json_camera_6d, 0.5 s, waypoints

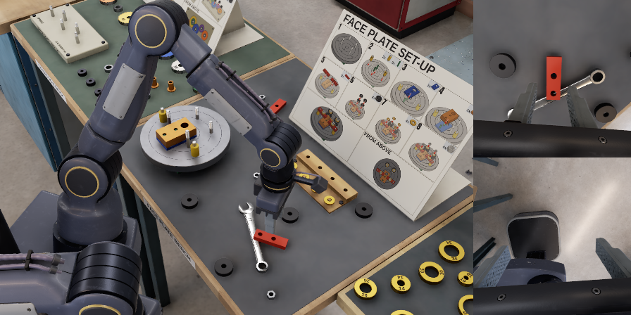R -134 291 754, 1 71 71, -36 66 -66, 110. L 82 136 1238, 1 71 70, -41 65 -65, 38. Base. Camera 1046, -1 -71 -70
{"right": {"position": [-0.134, 0.291, 0.754], "rotation": [0.932, 0.249, -0.263, -0.362, 0.660, -0.659], "gripper": 0.110}, "left": {"position": [0.082, 0.136, 1.238], "rotation": [0.914, 0.282, -0.292, -0.406, 0.645, -0.647], "gripper": 0.038}, "base": [0.000, 0.000, 0.000]}

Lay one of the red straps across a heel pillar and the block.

{"right": {"position": [-0.134, 0.291, 0.754], "rotation": [0.932, 0.249, -0.263, -0.362, 0.660, -0.658], "gripper": 0.110}, "left": {"position": [0.090, 0.184, 1.278], "rotation": [0.940, 0.232, -0.249, -0.340, 0.665, -0.664], "gripper": 0.038}, "base": [0.000, 0.000, -0.001]}
